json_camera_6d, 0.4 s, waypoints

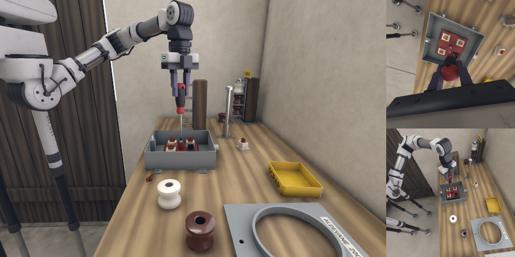R -41 -119 630, -1 95 33, 82 -18 55, 31. Base. Camera 330, 1 -94 -33
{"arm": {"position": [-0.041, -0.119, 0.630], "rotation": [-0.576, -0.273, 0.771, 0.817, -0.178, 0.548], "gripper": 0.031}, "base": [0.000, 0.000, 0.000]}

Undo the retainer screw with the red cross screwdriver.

{"arm": {"position": [-0.041, -0.125, 0.628], "rotation": [-0.561, -0.277, 0.780, 0.828, -0.171, 0.535], "gripper": 0.021}, "base": [0.000, 0.000, 0.000]}
